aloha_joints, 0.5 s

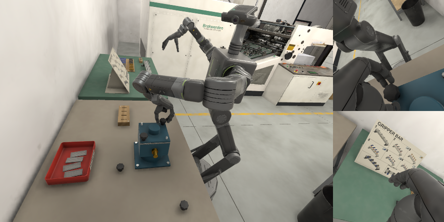R joints 128 91 -90 125 -89 91 -146, 333 -386 365, 0 0 -100, 100 0 0, 96, tips 15 -12 123, 21 106 124, 4 106 125, -13 107 122, -28 104 102. L joints 108 59 -117 96 128 -98 -123, 344 316 181, 0 1 -100, 92 39 0, 35, tips 15 -21 125, 25 -71 125, 6 -72 125, -10 -41 57, -22 -40 52. Torso joints 390. Base. Camera 373 945 641, -5 -84 -54, -99 -2 13
[1.879, 1.024, -2.039, 1.679, 2.242, -1.717, -2.155, 0.37, 0.015, -0.021, 0.125, 0.025, -0.071, 0.125, 0.006, -0.072, 0.125, -0.010, -0.041, 0.057, -0.022, -0.040, 0.052, 2.241, 1.592, -1.578, 2.181, -1.561, 1.586, -2.553, 1.00, 0.015, -0.012, 0.123, 0.021, 0.106, 0.124, 0.004, 0.106, 0.125, -0.013, 0.107, 0.122, -0.028, 0.104, 0.102, 0.390, 0.000, 0.000, 0.000]

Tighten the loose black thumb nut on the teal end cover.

[1.963, 1.405, -2.052, 1.906, 2.198, -1.184, -1.217, 0.38, 0.014, -0.021, 0.125, 0.024, -0.072, 0.125, 0.006, -0.072, 0.125, -0.010, -0.041, 0.063, -0.021, -0.039, 0.060, 2.242, 1.591, -1.577, 2.180, -1.561, 1.587, -2.553, 1.00, 0.015, -0.012, 0.123, 0.021, 0.106, 0.124, 0.004, 0.106, 0.125, -0.013, 0.107, 0.122, -0.028, 0.104, 0.102, 0.390, 0.000, 0.000, 0.000]
